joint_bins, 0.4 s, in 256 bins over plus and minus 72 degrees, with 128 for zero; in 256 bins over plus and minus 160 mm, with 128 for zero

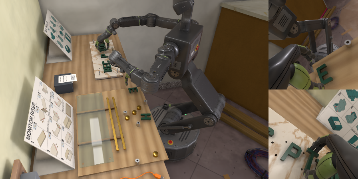R joints 88 0 -86 50 81 -55 8, 625 98 63, 0 0 -100, 72 69 0, 52, tips 15 13 124, 24 79 126, 7 80 125, -10 43 56, -22 42 51. L joints 78 103 -75 126 129 -104 -107, 181 373 90, -1 0 -100, 71 71 -1, 70, tips 15 -5 125, 24 -89 125, 6 -89 125, -10 -40 66, -21 -39 59. Torso joints 326. Base. Camera -381 1337 984, 38 -66 -65, -86 -51 1

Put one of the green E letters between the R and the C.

126 127 128 127 127 129 127 99 128 128 128 128 128 128 128 128 128 128 128 128 128 128 128 128 128 128 128 128 128 128 186 128 128 128 128 128 128 128 128 128 128 128 128 128 128 128 128 128 128 128
